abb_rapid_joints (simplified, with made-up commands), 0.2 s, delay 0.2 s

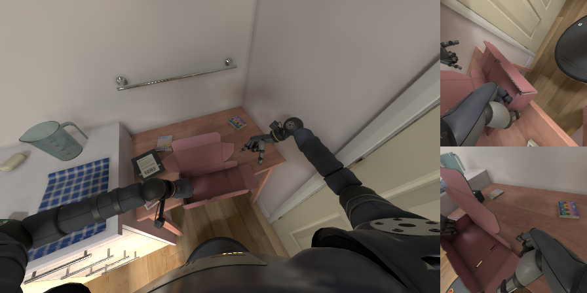R joints 23 41 -21 88 82 -79 5, 483 -222 119, -48 48 -73, 86 43 -27, 71, tips 15 -12 123, 15 104 124, 6 43 75, -10 41 66, -21 39 60. L joints 42 46 -83 118 35 -55 -18, 390 113 38, 33 26 -91, -4 96 26, 0, tips 17 -42 124, 16 -61 124, 6 -46 62, -11 -43 56, -22 -42 51. Torso joints 787. Base. Head -10 52. Camera 124 -13 691, 61 -11 -79, -17 -98 0
T_ROB_R: MoveAbsJ [22.6,40.6,-20.8,87.9,81.8,-78.5,4.9], v10, fine, tool0;
T_ROB_R: g_MoveTo 70.9;
T_ROB_R: Set_thumb [15.3,-12.1,122.9];
T_ROB_R: Set_index [15.4,104.3,124.2];
T_ROB_R: Set_middle [6.5,43.5,74.6];
T_ROB_R: Set_ring [-9.6,40.7,66.2];
T_ROB_R: Set_little [-21.3,38.7,59.8];
T_ROB_L: MoveAbsJ [42.2,46.2,-83.4,118.2,35.5,-55.0,-18.2], v10, fine, tool0;
T_ROB_L: g_MoveTo 0.0;
T_ROB_L: Set_thumb [17.4,-41.5,123.9];
T_ROB_L: Set_index [15.7,-60.5,123.8];
T_ROB_L: Set_middle [6.1,-45.5,61.8];
T_ROB_L: Set_ring [-10.5,-43.2,55.8];
T_ROB_L: Set_little [-22.0,-41.6,51.0];
Set_torso [786.8];
Set_base [0.0,0.0,0.0];
Set_head [-10.1,51.9];

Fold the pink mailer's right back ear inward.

T_ROB_R: MoveAbsJ [22.6,40.6,-20.8,87.8,81.8,-78.5,4.9], v10, fine, tool0;
T_ROB_R: g_MoveTo 70.7;
T_ROB_R: Set_thumb [15.4,-12.2,122.9];
T_ROB_R: Set_index [14.8,106.3,123.3];
T_ROB_R: Set_middle [6.5,43.5,74.7];
T_ROB_R: Set_ring [-9.7,40.7,66.3];
T_ROB_R: Set_little [-21.1,38.6,59.8];
T_ROB_L: MoveAbsJ [40.9,46.5,-82.5,118.5,33.2,-56.1,-14.7], v30, fine, tool0;
T_ROB_L: Set_thumb [24.6,-67.2,111.0];
T_ROB_L: Set_index [17.6,-45.9,118.5];
T_ROB_L: Set_middle [6.1,-45.0,63.0];
T_ROB_L: Set_ring [-10.7,-43.5,55.5];
T_ROB_L: Set_little [-21.5,-41.5,51.0];
